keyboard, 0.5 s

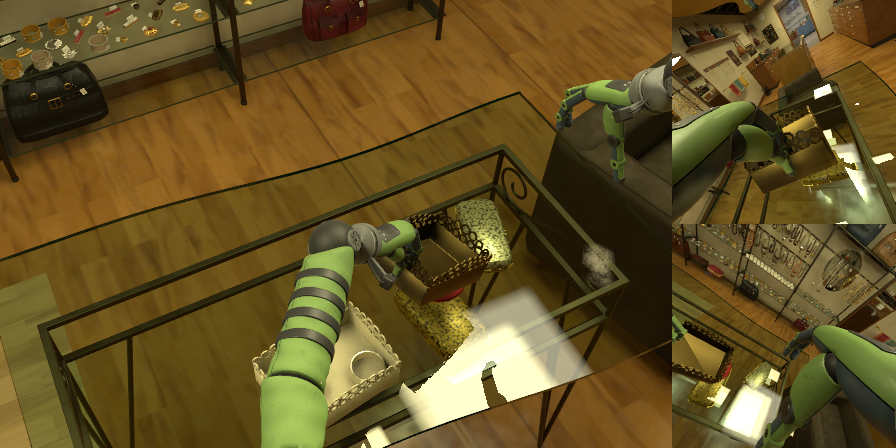R 407 898 887, 0 100 0, -45 0 89, 118, tips 15 -28 141, 23 110 144, 6 110 144. L 107 1128 815, 14 98 15, -68 21 -70, 2, tips 14 -33 146, 23 -49 144, 6 -50 144. Camera 1317, 0 78 63, 100 1 0

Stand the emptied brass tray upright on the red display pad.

L> d26 f83 w25 i13 q5 l10 x1 thumb 1 0 0 index 1 0 1 middle 0 1 0
